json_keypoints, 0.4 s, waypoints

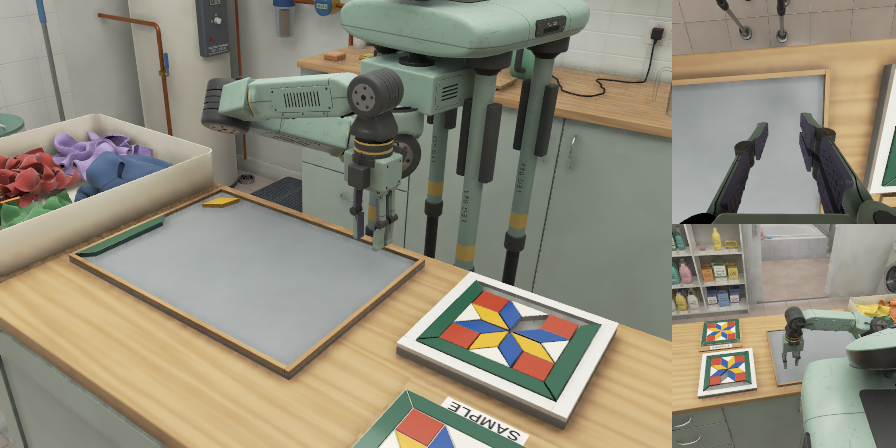R 489 190 75, 0 1 -100, -9 100 1, 40. Base. Camera 1187 822 576, -62 -64 -46, -72 69 1
{"arm": {"points": [488.3, 188.3, 195.3, 491.5, 159.7, 75.0, 485.8, 219.6, 75.6]}, "base": [0.0, 0.0, 0.000]}

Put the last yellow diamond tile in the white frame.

{"arm": {"points": [506.9, 47.9, 194.7, 508.3, 17.8, 74.7, 505.3, 77.9, 74.7]}, "base": [-0.1, 0.0, 0.000]}
